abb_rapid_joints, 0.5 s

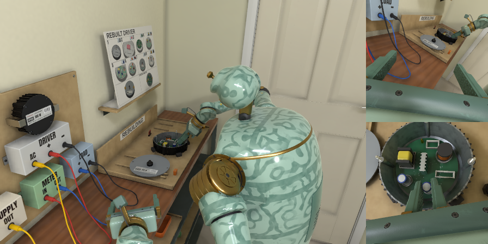R joints 115 75 -110 132 -135 58 26, 510 -255 53, 54 27 -79, 45 -89 0, 16. L joints -40 34 61 144 -69 66 -71, 329 301 147, 63 -75 -19, -75 -66 10, 110. Torso joints 202. Base. Camera -96 767 677, 46 -79 -40, -86 -51 3
T_ROB_R: MoveAbsJ [114.6,74.8,-109.7,132.3,-134.7,58.3,25.6], vmax, fine, tool0;
T_ROB_R: g_MoveTo 16.4;
T_ROB_L: MoveAbsJ [-39.8,33.8,60.9,143.8,-69.0,66.1,-70.9], vmax, fine, tool0;
T_ROB_L: g_MoveTo 110.0;
Set_torso [201.7];
Set_base [0.0,0.0,0.0];

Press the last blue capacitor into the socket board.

T_ROB_R: MoveAbsJ [111.2,74.2,-110.5,131.1,-137.9,55.3,27.9], vmax, fine, tool0;
T_ROB_R: g_MoveTo 7.4;
T_ROB_L: MoveAbsJ [-39.6,34.3,60.6,143.9,-69.2,65.6,-70.2], vmax, fine, tool0;
Set_base [0.0,0.1,0.0];
